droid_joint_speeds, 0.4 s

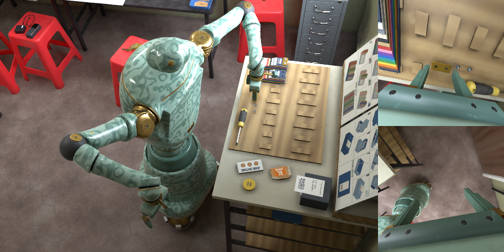R joints 36 126 -32 124 141 -84 36, 317 -474 228, 0 0 -100, 0 -100 0, 110. L joints 85 83 -96 138 100 -92 -78, 330 329 52, 0 0 -100, 29 -96 0, 56. Torso joints 257. Base. Camera 871 -901 1701, -36 45 -82, 85 51 -9

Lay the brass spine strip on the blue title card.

[0.00, 0.00, 0.00, 0.00, 0.00, 0.00, 0.00, 0.00, -0.02, -0.02, -0.01, -0.01, -0.04, 0.02, 0.00, 0.49, 0.000, 0.000, 0.000, 0.000]
